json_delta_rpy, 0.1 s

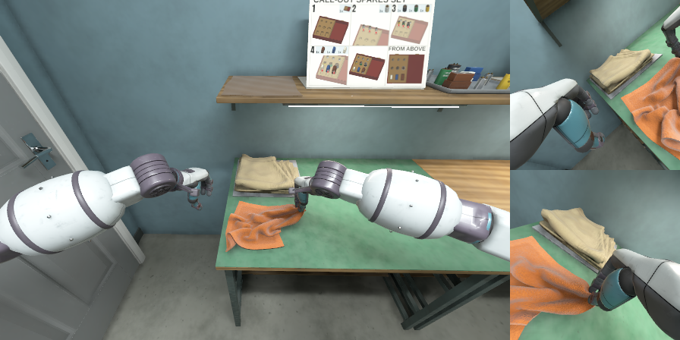R 736 -175 845, -1 0 -100, 100 5 -1, 0, tips 21 45 154, 29 66 156, 5 63 155. L 709 187 908, 10 -3 -99, -97 24 -11, 44, tips 21 -26 153, 30 -90 154, 6 -90 155. Base. Head 0 37. Camera 224 0 1403, 80 0 -60, 0 -100 0

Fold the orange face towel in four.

{"right": {"position": {"x": 0.4, "y": -8.4, "z": 0.5}}}
